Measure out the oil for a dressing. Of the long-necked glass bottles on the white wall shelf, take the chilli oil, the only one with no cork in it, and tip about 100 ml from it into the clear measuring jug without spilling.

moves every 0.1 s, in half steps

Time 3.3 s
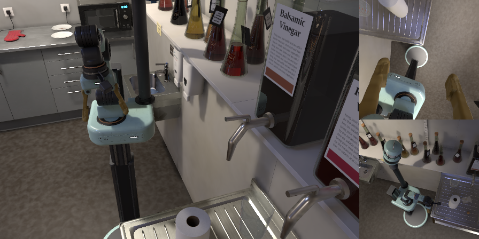C535 R448617427510599493404508471100e434585474

R564472519484472477500
R564472519484472477500
R567472520484472477500
R567472520484470477500
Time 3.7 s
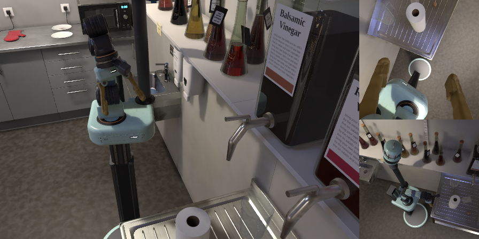C535 R461612431527595486414517451100e433583481

R566472523484470477500
R565472524483472475500
R565470524483472475500
R566470525483472475500
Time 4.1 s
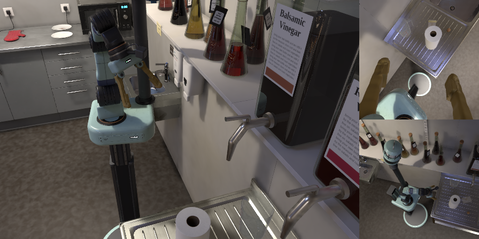C535 R475606436546587482430523432100e433583486

R566470525485472474500
R566470525486472476500
R564470527484472477500
R564470527483472475500
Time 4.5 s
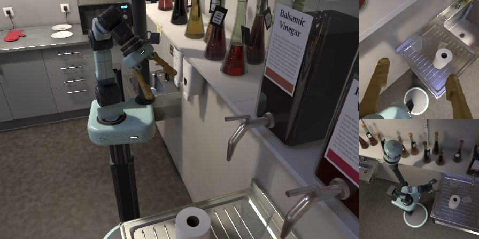C535 R489600442563576484449524417100e432582489

R564470529483472475500
R564470529483472475492
R565470531483472475500
R563470532482472474500
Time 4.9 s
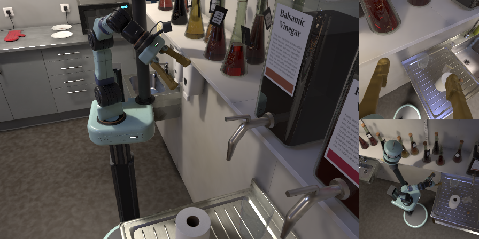C535 R503594448577562489471519406100e432582490

R564470534482472474500
R562470535483472475500
R561470536483474475500
R558472535483476475500
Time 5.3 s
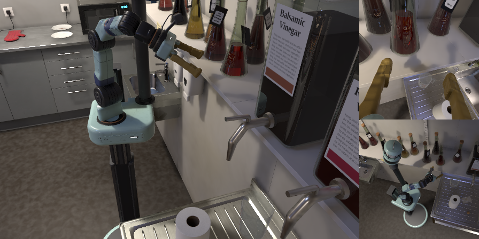C535 R516587455588547499493510401092e433582489

R551478533485480479500
R542482527489484481500
R527486518494488487500
R517492510495492493500
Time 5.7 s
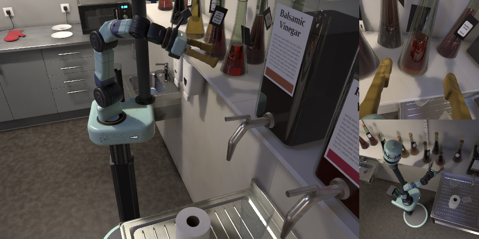C535 R525584461593536506506502400092e435583488

R508496504497496495500
hold
hold
R509496503
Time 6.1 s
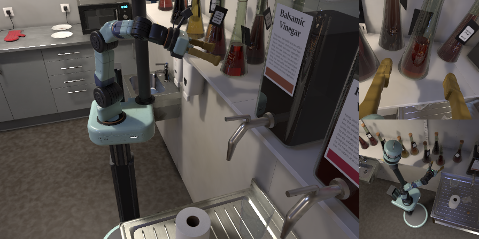C535 R526583462594534507508500400092e435583488

R526494509
R548494513499500496500
R562496513502500492500
R564496512502500492500
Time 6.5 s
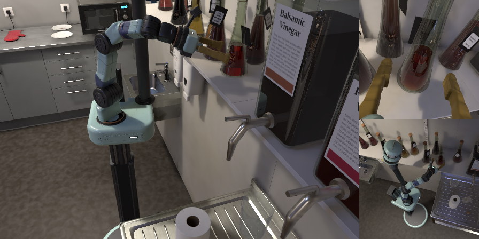C535 R535582464595532507508500400092e440584485

R554498509502500492500
R539498505
R527498501499500496460
R516498502499500498460
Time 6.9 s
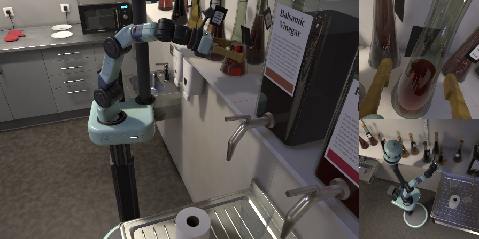C535 R545582465596528508508500400092e447586483

R508500502500500500460
hold
R502500499
R499498498499500498460
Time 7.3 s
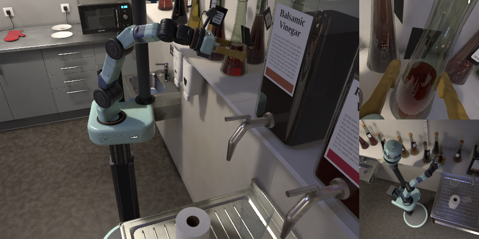C535 R546582465596528508508500400056e448586482

R499498498502500499460
R497500499500500500490
R498500501500500500490
R498500501500500500490
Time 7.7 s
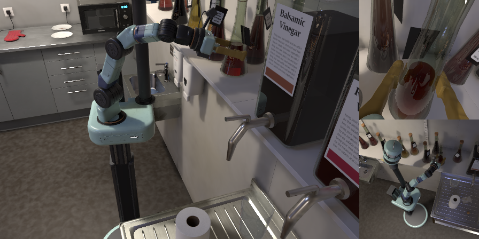C535 R546582465596528508508500400056e448586483

hold
hold
hold
hold
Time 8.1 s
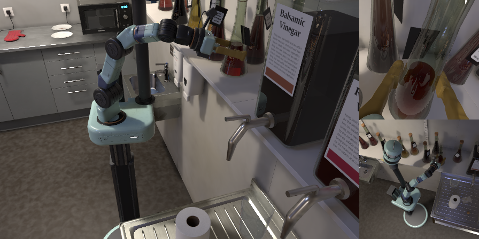C535 R546582465596528508508500400056e448586483

R499496498
R495490496
R488480489499502498500
R475472481499504498500
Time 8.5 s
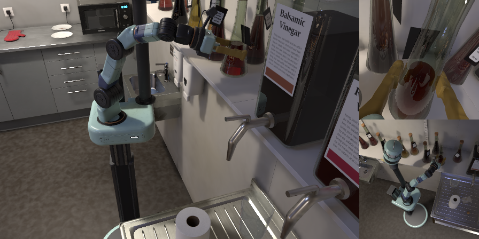C535 R546581464596528507507500400056e448586482

R450466466499508498500
R427464450499512498500
R415470442499516498500
R410482443499518498500
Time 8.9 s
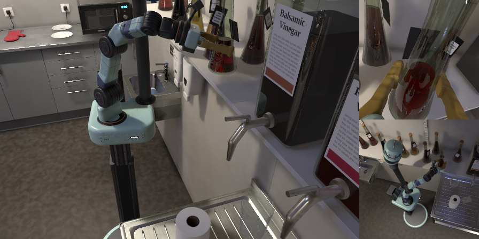C535 R533574455596527500500499400056e442584483

R408494447499522498500
R409504451499524498500
R418520454499528498500
R429538456501530502500
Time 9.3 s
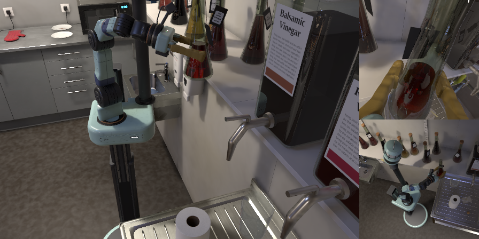C535 R515576444595525483483499401056e431582491

R451562456505530507500
R472580456509526513500
R492594464514520517500
R504598473520512518500
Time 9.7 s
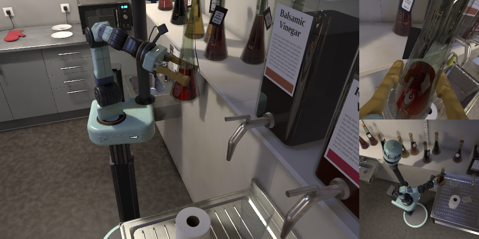C535 R508591435589534468465503406056e428582496

R503586486521506517500
R498568494521502513500
R494542499514500507500
R492522503511498505500
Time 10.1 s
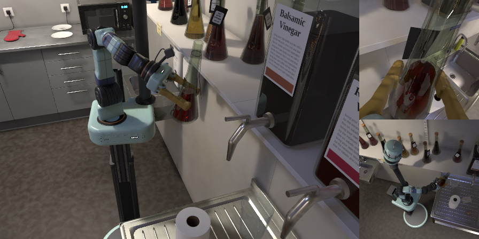C535 R509607433584545472462513408056e430582492

R493508505
R497500502
hold
hold
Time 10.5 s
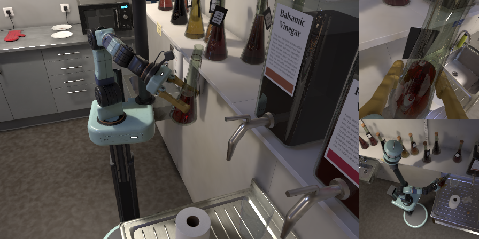C535 R509608433584547473463514408056e431582491

hold
hold
R494496502
hold
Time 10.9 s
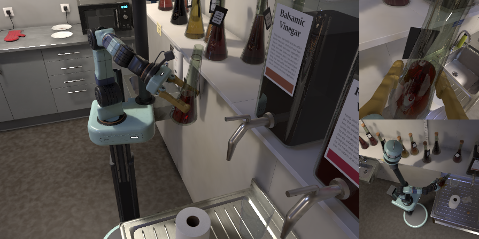C535 R509608433584547473463514408056e431582491

R495496503
hold
hold
hold
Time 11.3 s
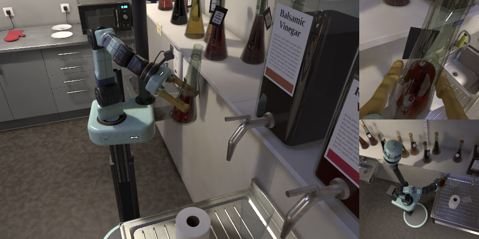C535 R508608433584547473463514408056e430582492

R497500502
R496510501e500512500
R496524501e500528500
R497540502e500540500
